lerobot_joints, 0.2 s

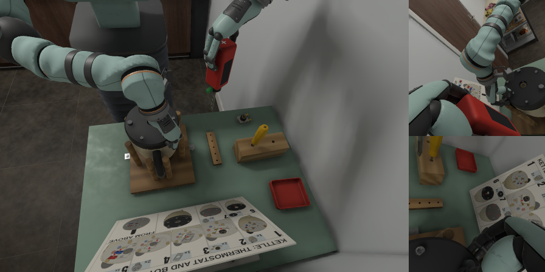R joints 67 1 -56 62 75 -95 60, 465 119 214, -27 -18 -94, 78 53 -33, 21, tips 13 19 105, 18 52 106, 3 53 105. L joints 39 70 -13 117 123 -97 22, 409 251 420, 0 0 -100, -58 82 0, 36, tips 11 -14 104, 17 -62 105, 3 -63 105. Torso joints 381. Base. Camera 740 130 693, -47 17 -87, 19 98 8
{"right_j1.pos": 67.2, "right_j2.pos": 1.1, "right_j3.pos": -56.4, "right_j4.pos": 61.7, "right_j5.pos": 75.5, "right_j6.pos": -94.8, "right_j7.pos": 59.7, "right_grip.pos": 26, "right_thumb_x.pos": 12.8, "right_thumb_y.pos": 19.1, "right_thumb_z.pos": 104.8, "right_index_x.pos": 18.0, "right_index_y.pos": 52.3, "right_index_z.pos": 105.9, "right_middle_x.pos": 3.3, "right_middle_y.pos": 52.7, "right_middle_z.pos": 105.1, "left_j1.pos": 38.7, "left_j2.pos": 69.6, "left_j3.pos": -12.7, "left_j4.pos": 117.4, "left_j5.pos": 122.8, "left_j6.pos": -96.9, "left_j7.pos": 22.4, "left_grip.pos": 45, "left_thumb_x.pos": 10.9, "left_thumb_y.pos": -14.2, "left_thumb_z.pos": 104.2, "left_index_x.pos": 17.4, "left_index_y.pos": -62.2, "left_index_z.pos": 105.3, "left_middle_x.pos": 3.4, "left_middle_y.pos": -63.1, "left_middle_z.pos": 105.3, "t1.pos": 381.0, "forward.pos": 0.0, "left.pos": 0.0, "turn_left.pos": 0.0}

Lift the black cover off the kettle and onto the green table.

{"right_j1.pos": 67.0, "right_j2.pos": 1.4, "right_j3.pos": -56.4, "right_j4.pos": 62.1, "right_j5.pos": 75.6, "right_j6.pos": -95.0, "right_j7.pos": 59.6, "right_grip.pos": 6, "right_thumb_x.pos": 13.8, "right_thumb_y.pos": 37.1, "right_thumb_z.pos": 99.8, "right_index_x.pos": 16.9, "right_index_y.pos": 39.8, "right_index_z.pos": 100.8, "right_middle_x.pos": 3.3, "right_middle_y.pos": 48.7, "right_middle_z.pos": 103.1, "left_j1.pos": 38.9, "left_j2.pos": 69.6, "left_j3.pos": -12.8, "left_j4.pos": 117.5, "left_j5.pos": 122.9, "left_j6.pos": -96.9, "left_j7.pos": 22.6, "left_grip.pos": 26, "left_thumb_x.pos": 14.8, "left_thumb_y.pos": -48.2, "left_thumb_z.pos": 93.2, "left_index_x.pos": 16.8, "left_index_y.pos": -41.3, "left_index_z.pos": 98.8, "left_middle_x.pos": 3.7, "left_middle_y.pos": -49.7, "left_middle_z.pos": 101.1, "t1.pos": 381.0, "forward.pos": 0.2, "left.pos": 0.1, "turn_left.pos": 0.0}
